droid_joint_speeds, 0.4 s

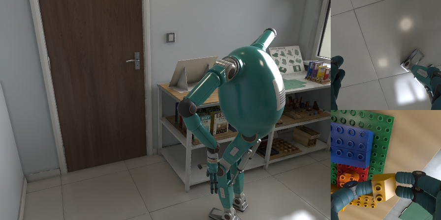R joints 62 120 -93 92 123 -49 60, 250 -666 849, 0 1 -100, 6 -100 -1, 28, tips 0 -24 129, 12 21 131, -12 21 131. L joints 25 71 -111 106 -21 -38 -107, -8 395 521, 0 -1 -100, 67 -75 1, 126, tips 0 75 145, 12 -74 147, -12 -74 147. Torso joints 448. Base. Camera -546 1545 1480, 56 -74 -38, -80 -60 0

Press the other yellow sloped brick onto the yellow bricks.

[0.02, 0.25, -0.10, 0.42, -0.12, 0.18, -1.20, 0.90, 0.000, 0.000, 0.000, 0.000, 0.000, 0.000, 0.000, 0.000, 0.000, 0.00, 0.00, 0.00, 0.00, 0.00, 0.00, 0.00, 0.00, 0.000, 0.000, 0.000, 0.000, 0.000, 0.000, 0.000, 0.000, 0.000, 0.000, 0.000, 0.000, 0.000]
